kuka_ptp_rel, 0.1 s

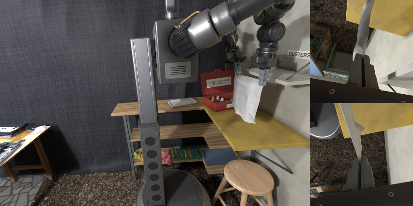R joints 119 29 -113 129 -68 14 97, 422 -200 336, 0 0 -100, 100 -1 0, 2. L joints 111 25 -113 125 -33 2 -79, 421 9 345, 1 -57 -82, 100 0 0, 2. Torso joints 838. Base. Camera -76 -888 548, 1 93 -36, 100 -4 -8

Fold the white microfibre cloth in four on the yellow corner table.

R: PTP_REL {A1 -0.17, A2 -0.03, A3 -0.07, A4 -0.23, A5 -0.01, A6 -0.13, A7 -0.20}
R: GRIP(0.5)
L: PTP_REL {A1 -0.01, A2 -0.16, A3 0.05, A4 0.82, A5 -0.37, A6 -2.16, A7 2.64}
L: GRIP(1.6)
